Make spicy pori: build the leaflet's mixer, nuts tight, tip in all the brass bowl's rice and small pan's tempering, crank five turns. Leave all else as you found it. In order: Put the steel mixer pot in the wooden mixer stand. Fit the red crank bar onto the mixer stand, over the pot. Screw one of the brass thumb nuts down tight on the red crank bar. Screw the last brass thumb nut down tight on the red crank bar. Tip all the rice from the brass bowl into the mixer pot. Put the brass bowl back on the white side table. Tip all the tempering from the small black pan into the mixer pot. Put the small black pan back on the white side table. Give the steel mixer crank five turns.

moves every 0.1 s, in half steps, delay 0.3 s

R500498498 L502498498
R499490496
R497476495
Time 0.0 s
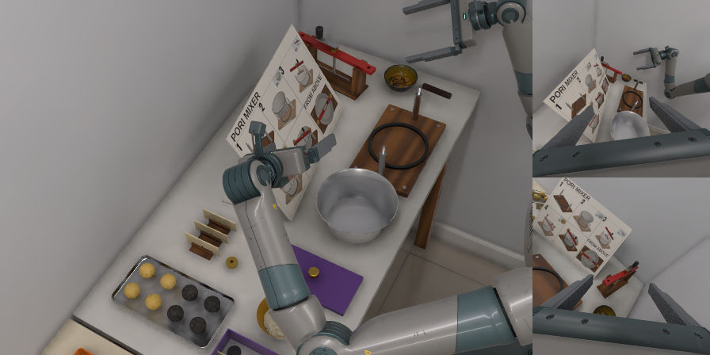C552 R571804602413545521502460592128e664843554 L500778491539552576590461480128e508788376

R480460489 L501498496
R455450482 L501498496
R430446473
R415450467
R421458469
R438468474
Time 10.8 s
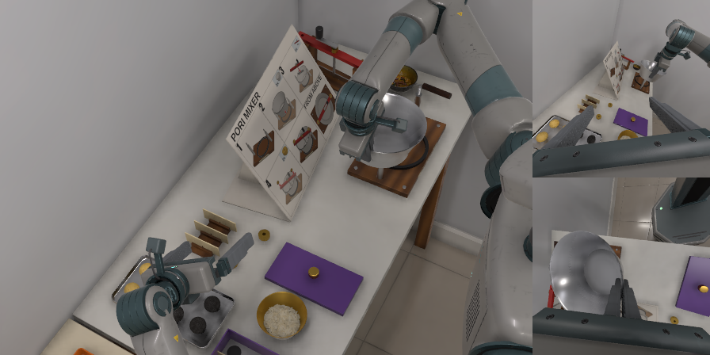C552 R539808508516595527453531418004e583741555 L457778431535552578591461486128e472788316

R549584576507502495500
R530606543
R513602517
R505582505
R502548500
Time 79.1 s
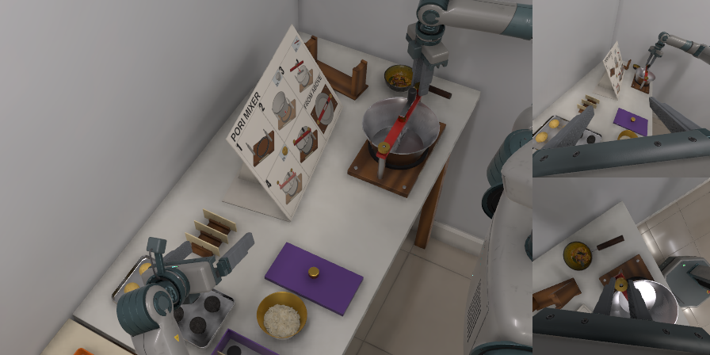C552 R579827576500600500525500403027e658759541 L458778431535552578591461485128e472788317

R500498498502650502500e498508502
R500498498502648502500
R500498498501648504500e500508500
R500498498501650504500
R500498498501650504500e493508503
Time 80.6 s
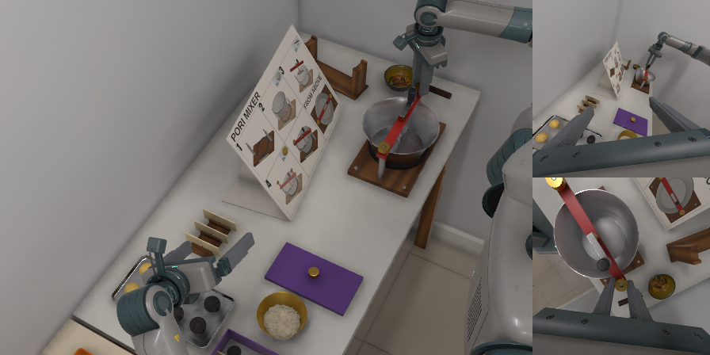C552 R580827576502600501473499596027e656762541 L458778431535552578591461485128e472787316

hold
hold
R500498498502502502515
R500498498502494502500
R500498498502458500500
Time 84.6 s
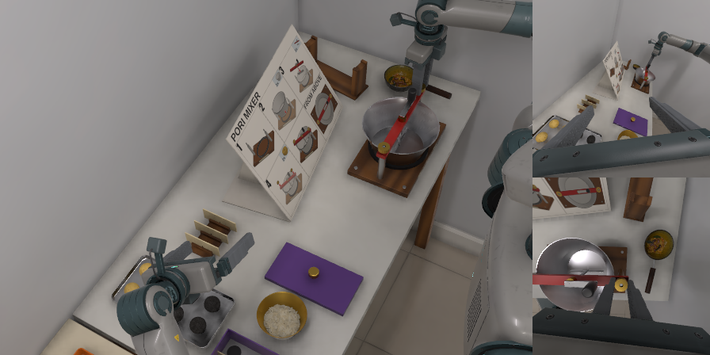C552 R579827576501600501560499580027e657756541 L458778431535552578591461485128e472787316

R501498496502642502500e502508498
R501498496502642502500
R501498496502644502500e496508501
R500498498502644502500
R498498498501644504500e502506498
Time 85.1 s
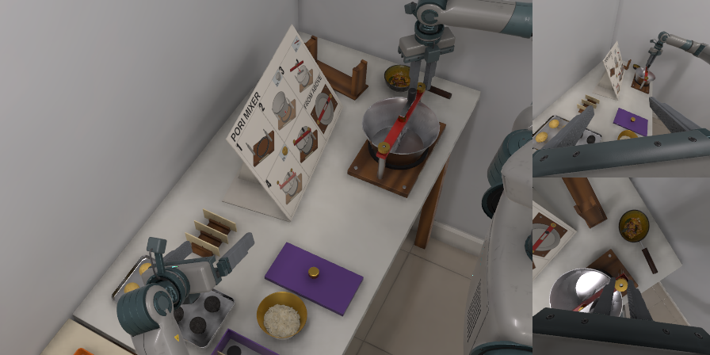C552 R579827576501600500599499516027e657757541 L458778431535552578591461485128e472788317

R498498498501644504500
R498498498501644504500e502506498
R498498498501644504500
R498498498501642504500e498510500
R498498498502642502500
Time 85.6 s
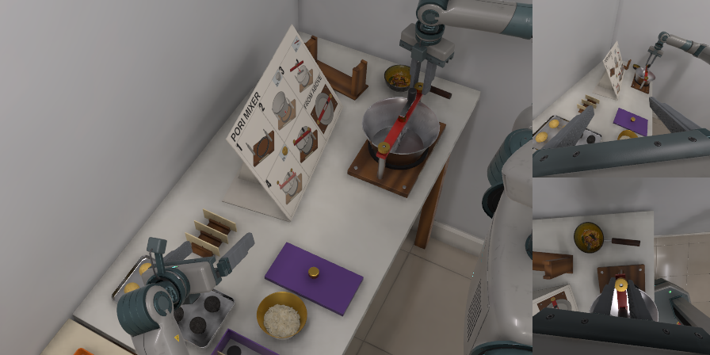C552 R580827576500600500567500425027e657758541 L458778431535552578591461485128e472788316

R498498498502642502500e502510498
R498498498503644503500
R500498500503644503500e502508498
R500498500503644503500
R500498500503644503500e496510501
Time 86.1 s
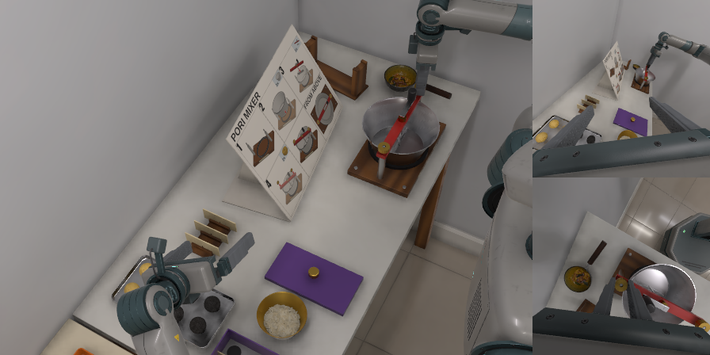C552 R580827576500600501473501404027e658759541 L458778431535552578591461485128e472788317

R500498500503644503500
R500498500503644503500
R500498500502644502500e498506502
R500498500501642504500
R500498498503642505500e496510501
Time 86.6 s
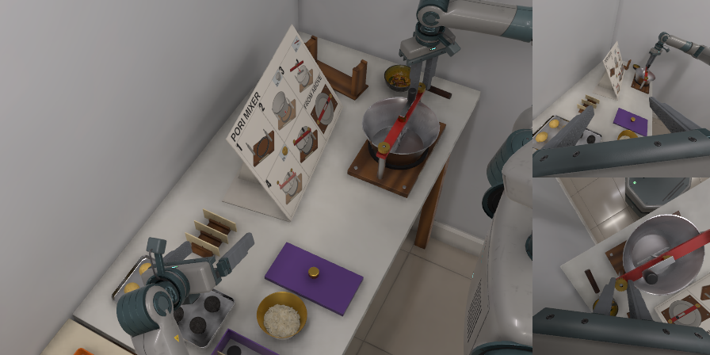C552 R580827576500600502404501471027e658761541 L458778431535552578591461485128e472787316

R500498498503644503500
R500498498503644503500e493508503
R500498498503644503500
R500498498503636503500e496512501
R500498498503598503500
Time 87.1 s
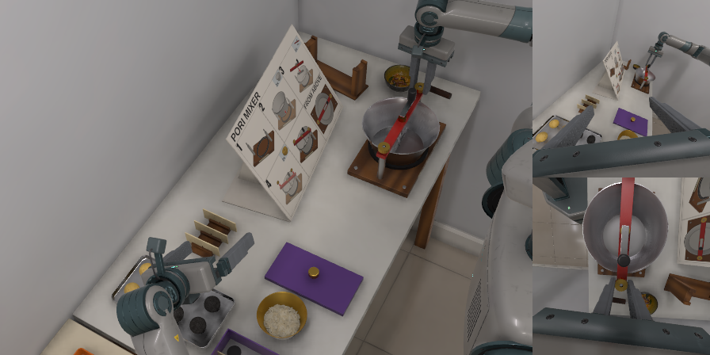C552 R579827576502600502424500565027e657761541 L458778431535552578591461485128e472787316

R500498498502556502500
hold
hold
hold
hold
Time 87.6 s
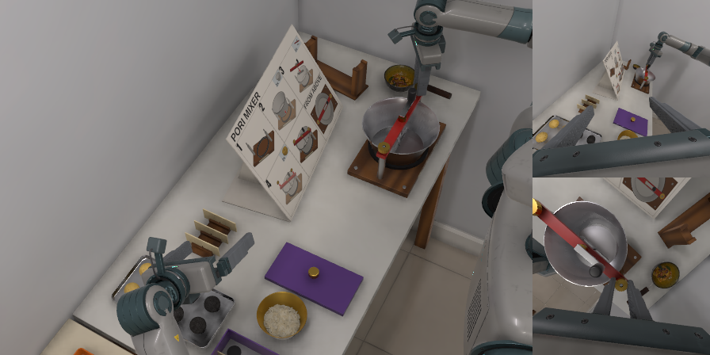C552 R579827576502600501495499600027e656763541 L458778431535552578591461485128e472787316

R500498498502502502515
R500498498502494502500
R502498498502458500500
R502498498500414500500
R502498498500380498500e498496502
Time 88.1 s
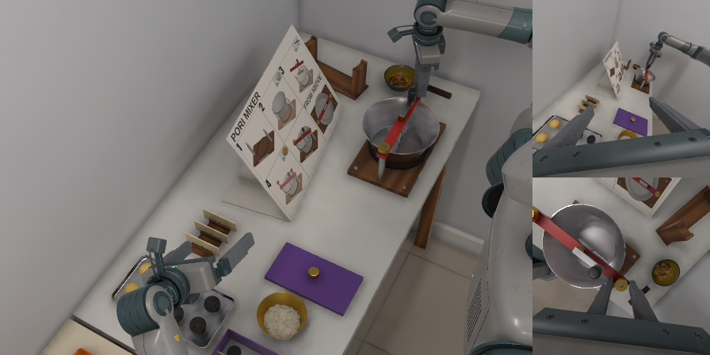C552 R579827576502600501498499600042e656763541 L458778431535552578591461485128e472787316

R500498498500364498500
R500496498500358498500
R501496496498356498500e502494500
R500496498498356498500
R500498498498356498500e498500502
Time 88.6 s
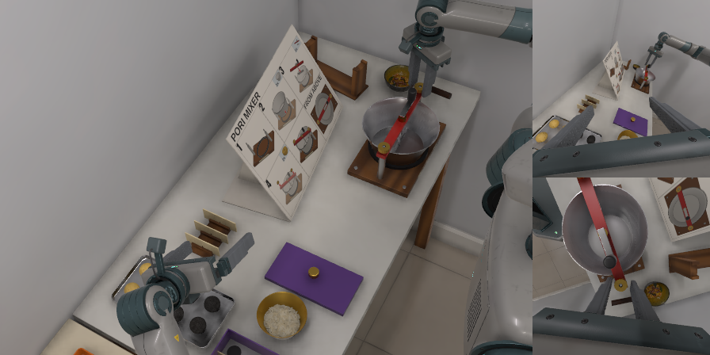C552 R579827576501600503437499578042e657762541 L458778431535552578591461485128e472787316

R502498498500356498500
R500498498500356498500e498496502
R503498497500356498500
R501498496500358498500e495496503
R500496498500358498500
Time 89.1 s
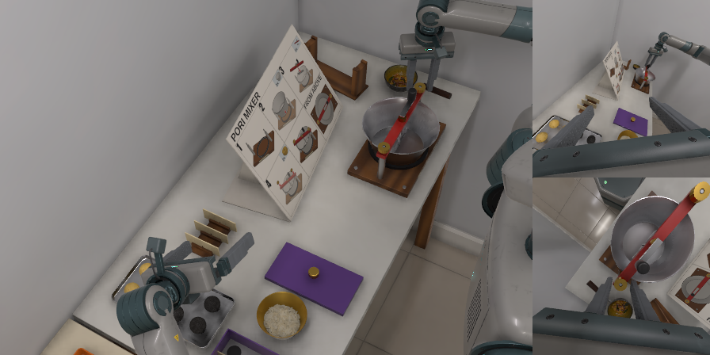C552 R579827576500600502401500489042e658761541 L458778431535552578591461485128e472787316

R500496498500356498500e495498503
R502496498498356498500
R501498496498356498500e493498505
R501498496500356498500
R501498496500356498500e493496505
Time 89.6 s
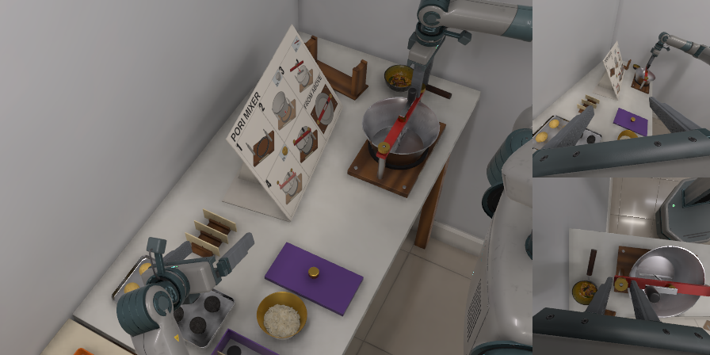C552 R579827576499600502456501410042e658760540 L458778431535552578591461485128e472787316

R503498497500356498500
R502498498500356498500e493496505
R502498498500356498500
R502496498500358498500e493496505
R502496498500358498500
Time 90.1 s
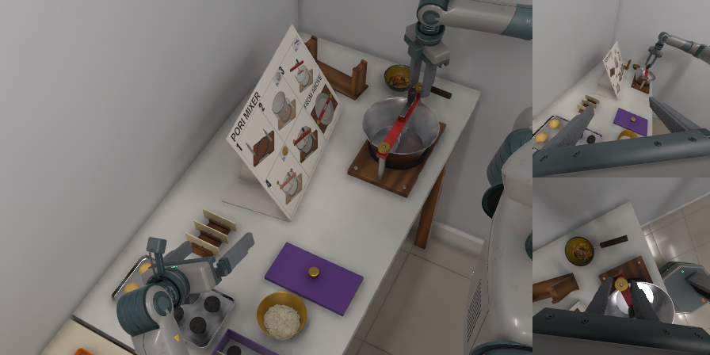C552 R579827576500600500553501415042e658759541 L458778431535552578591461485128e472788316

R503496497498356498500e493496505
R501498496498356498500
R500498498498356498500e493498505
R500498498500356498500
R502498498500364498500e498500502
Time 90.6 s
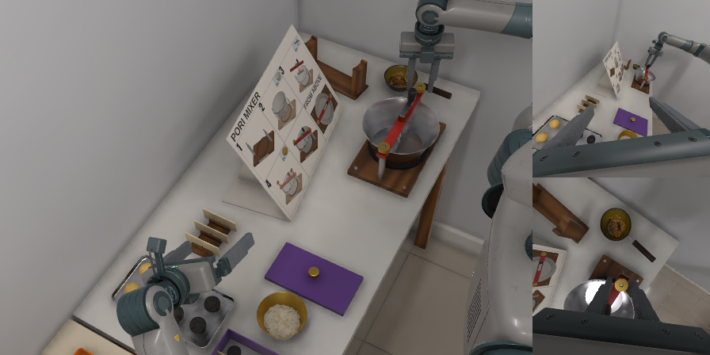C552 R579827576501600500600499499042e657758541 L458778431535552578591461485128e472788316

R502498498500400500500
R502496498500442500460
R502496498500478500460
R501496496500502500472
R501496496500546500500
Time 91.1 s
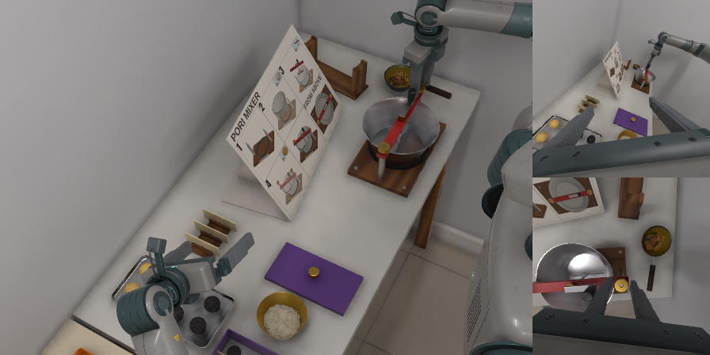C552 R579827576501600501564498577037e657757541 L458778431535552578591461485128e472788316

R501498496500588502500e493506503
R501498496500622502500
R501498496502636502500
R501498496502642502500e500504500
R501498496502642502500
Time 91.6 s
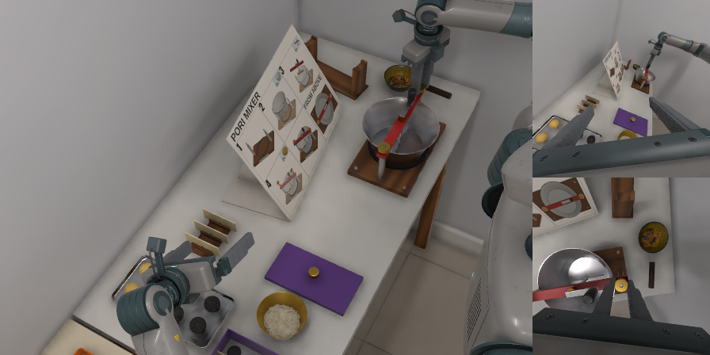C552 R579827576502600501580498560027e657757541 L458778431535552578591461485128e472788316

R501498496502644502500e502510498
R501498496501644504500
R498498498501644504500e502508498
R498498498501644504500
R498498498501642504500e502506498
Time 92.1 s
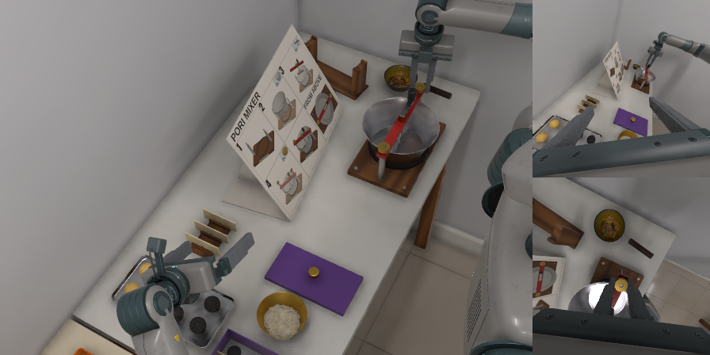C552 R580827576501600500594499467027e657758541 L458778431535552578591461485128e472787316

R498498498501642504500
R498498498501644504500e498510500
R498498498502644502500
R498498498502644502500e500506500
R498498498503644503500
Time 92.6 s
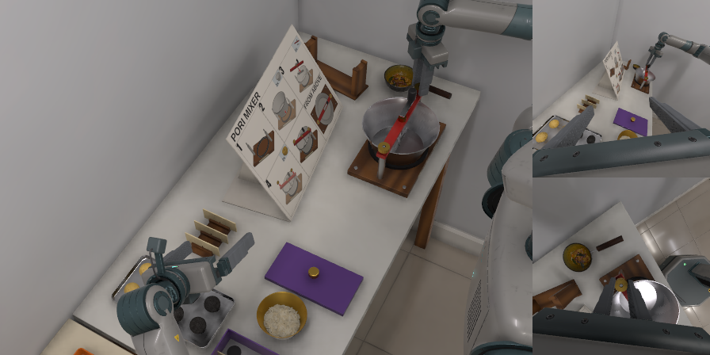C552 R580827576500600501523501403027e658759541 L458778431535552578591461485128e472788317

R498498500503644503500e502508498
R500498500503642503500
R500498500503642503500e496512501
R500498500503644503500
R500498500503644503500
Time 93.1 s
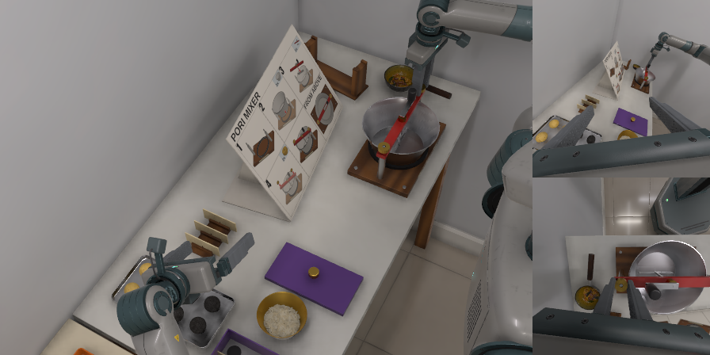C552 R580827576500600502430501429027e658760541 L458778431535552578591461485128e472788317

R500498500503644505500e493506503
R500498500503644505500
R500498500503644505500e496512501
R500498498501644504500
R500498498501642504500
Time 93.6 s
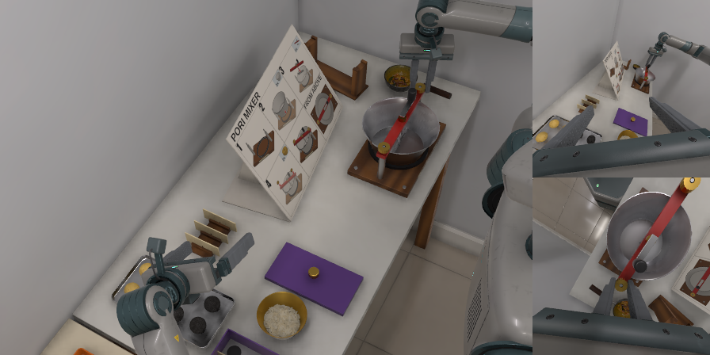C552 R579827576501600502402501521027e657761541 L458778431535552578591461485128e472787316

R500498498503642503500e498504502
R500498498503636503500
R500498498503600503500
hold
hold
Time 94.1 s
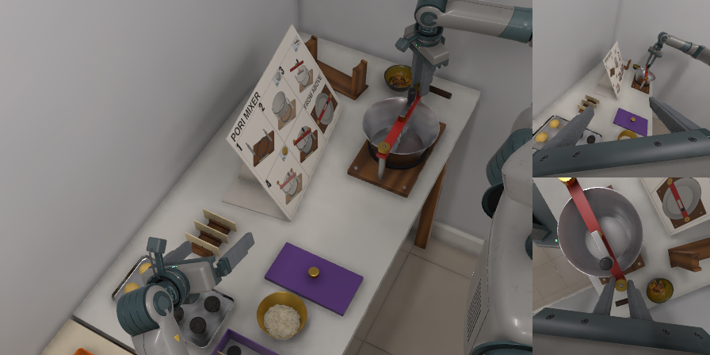C552 R579827576502600501465499594027e657762541 L458778431535552578591461485128e472787316

hold
R502496498502502500500
hold
hold
R500496498502502500515
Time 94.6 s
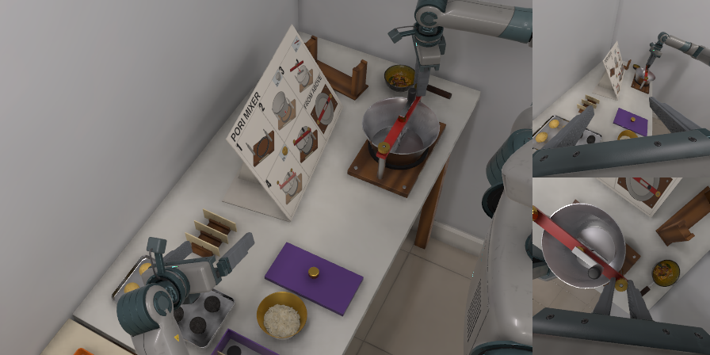C552 R579827576502600501498499600027e657762541 L458778431535552578591461485128e472788317

R500496498502494500500
R500496498502458500500e496506501
R502498498500414498500
R502498498500380498500e500500500
R502500498498364498500
R500498498498358498500e502494500
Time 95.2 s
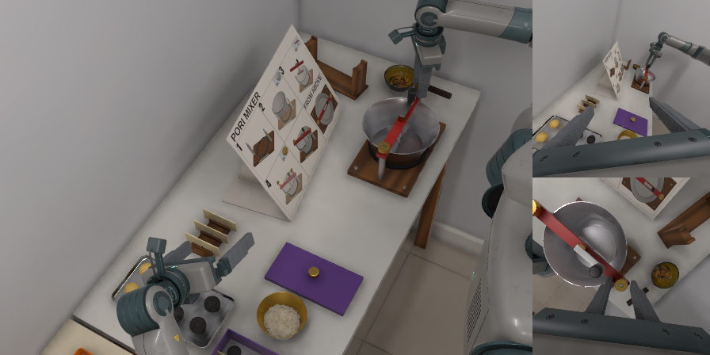C552 R579827576501600502487498599042e657762541 L458778431535552578591461485128e472787316

R500498498498356498500
R500496498500356498500e500498500
R500498498500356498500
R500498498500356498500e500498500
R501498496498356498500
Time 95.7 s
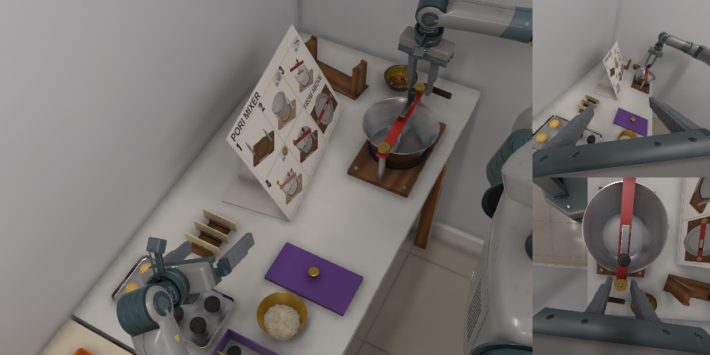C552 R579827576501600502412500547042e657761541 L458778431535552578591461485128e472788316

R501498496498356498500e495496503
R503496497498358498500
R502496498500358498500e498498502
R502496498500356498500
R500498498500356498500e495500503
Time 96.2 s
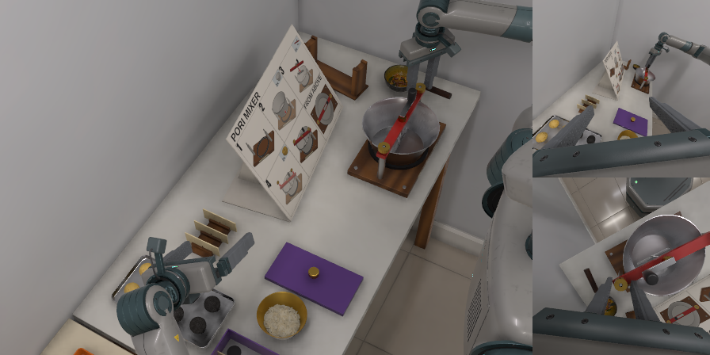C552 R579827576500600502413501451042e658760541 L458778431535552578591461485128e472787316

R501498496500356498500
R501498496500356498500
R501496496500356498500e493494505
R503498497498356498500
R502498498498356498500e493498505
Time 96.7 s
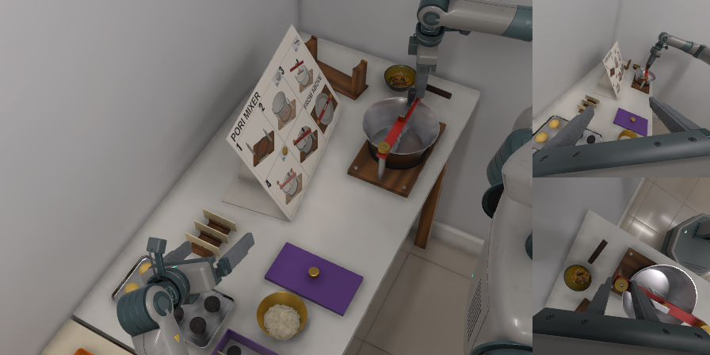C552 R579827576499600501495501400042e658760541 L458778431535552578591461485128e472788316

R502498498498356498500
R500496498500356498500e493498505
R500496498500358498500
R501496496500358498500e495500503
R502498498500356498500
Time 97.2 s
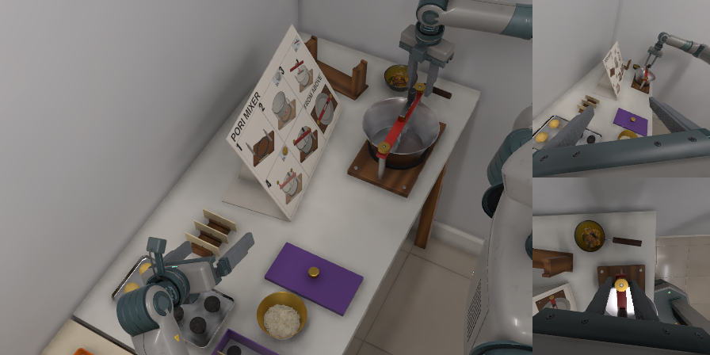C552 R579827576500600500582500442042e657758541 L458778431535552578591461485128e472787316

R502498498498356498500
R502498498498356498500e493494505
R502496498498364498500
R502498498500400500500
R502498498500442500460
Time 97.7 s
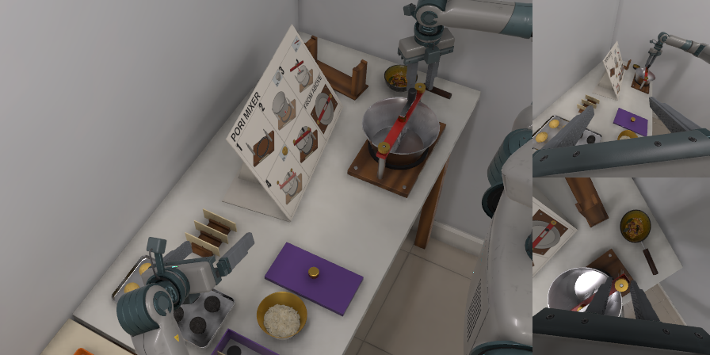C552 R579827576502600501592498538042e657757541 L458778431535552578591461485128e472787316

R503498497500478500460
R501498496500502500462
R500496498500544500500e498506502
R500498498502588502500
R500498498502622502500e500508500
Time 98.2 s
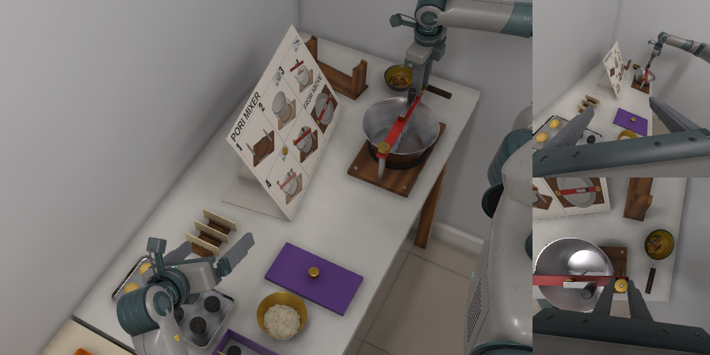C552 R579827576502600501560498580028e657756541 L458778431535552578591461485128e472788316

R500498498502638502500
R500498498502642502500e502508498
R500498498502642502500
R500498498502642502500e502506498
R500498498502644502500
